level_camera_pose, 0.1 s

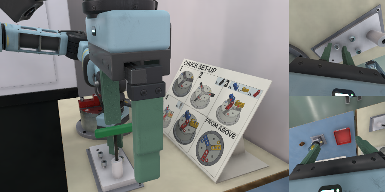R -22 113 217, 0 100 0, -36 0 93, 110. L -96 367 622, 1 100 0, -40 0 -92, 32. Base. Camera 413, -1 31 95, 100 2 0
R494528304500600500464500593110 L476592406501600500460500408032 B500500500

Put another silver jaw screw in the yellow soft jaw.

L476593405501600500460500408032
